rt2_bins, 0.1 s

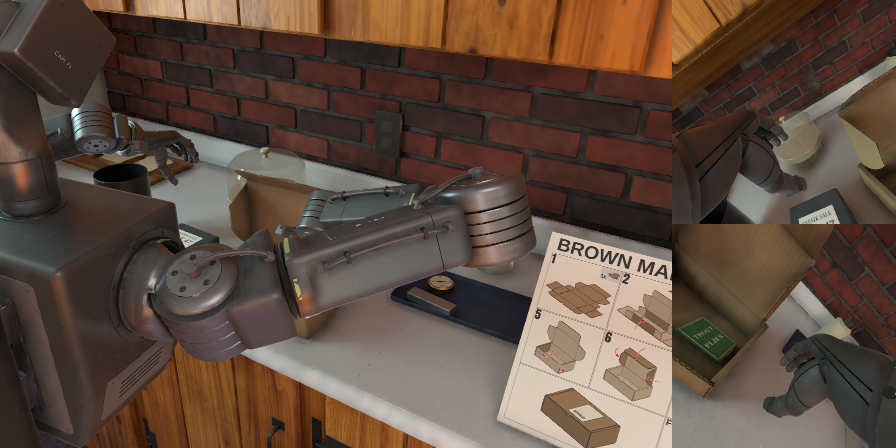R 467 -189 1018, 0 1 -100, 100 -6 0, 46, tips 13 11 105, 17 69 106, 4 68 106, -11 68 102, -23 69 92. L 536 197 1146, 35 -23 -91, -93 6 -37, 54, tips 12 -6 105, 18 -72 106, 3 -73 106, -10 -73 102, -23 -75 91. Base. Camera -331 -542 1589, 81 38 -46, 42 -91 0

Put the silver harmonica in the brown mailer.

0 142 116 125 128 129 121 152 128 128 128 128 127 128 128 128 128 128 128 128 128 128 128 128 128 128 128 128 128 85 128 128 128 128 128 128 128 128 128 128 128 128 128 128 128 128 128 128
